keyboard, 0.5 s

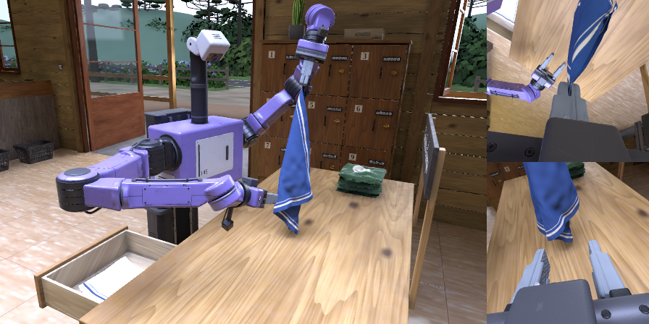R 71 379 916, 56 34 76, 81 0 -59, 50. L 194 62 1115, -23 93 -30, 97 19 -16, 2. Base. Camera 1414, 1 29 96, 100 -2 0

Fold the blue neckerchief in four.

L> x2
